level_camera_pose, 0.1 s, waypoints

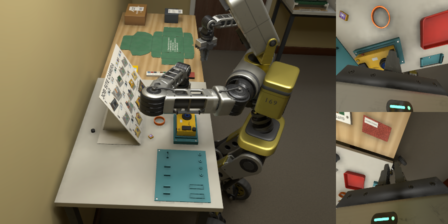R 232 819 1371, 0 100 0, 86 0 52, 14. L 84 860 990, 0 100 0, 50 0 87, 0. Base. Camera 942, 3 67 74, 100 -4 0
R558705593500600500586500552014 L521715497500600500550500587000 B500500500

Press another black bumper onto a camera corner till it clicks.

R558705592500600500586501551014 L521716497500600500551500586000
